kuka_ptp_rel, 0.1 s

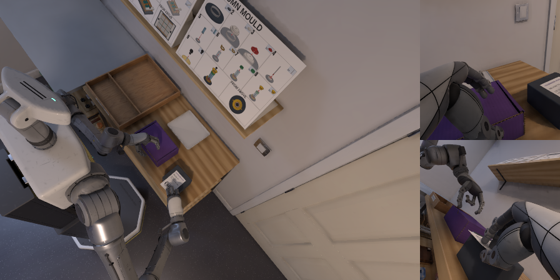R joints -22 58 -33 101 -13 42 37, 339 -277 81, 36 61 -70, 35 61 71, 9, tips 16 38 134, 26 63 136, 7 64 135, -11 43 71. L joints 13 29 -78 123 -32 -64 97, 386 -45 118, 18 -48 -86, -97 6 -24, 61, tips 12 -12 134, 26 -89 135, 7 -90 136, -11 -43 71. Torso joints 916. Base. Camera 127 -466 1400, 39 20 -90, 75 -64 19

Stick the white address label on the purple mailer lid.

R: GRIP(0.0)
R: SET_thumb({thumb_x 0.2, thumb_y 1.1, thumb_z 0.0})
R: SET_index({index_x 0.0, index_y -1.6, index_z 0.0})
R: SET_middle({middle_x 0.5, middle_y 1.1, middle_z 0.1})
